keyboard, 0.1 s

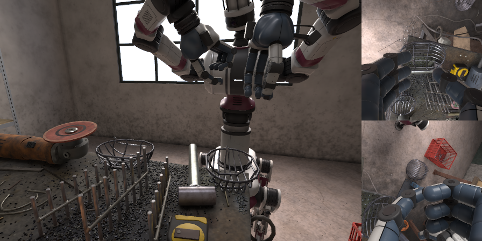R 100 49 563, 52 82 22, 76 -57 30, 0, tips 0 0 145, 23 11 109, 0 12 108, -23 11 109. L 171 64 434, -13 98 -14, -7 -15 -99, 30, tips 0 25 145, 23 -23 147, 0 -23 147, -23 -23 147. Camera 266, 0 28 96, 100 1 0

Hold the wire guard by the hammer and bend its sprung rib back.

R> f9 L> f9 x1
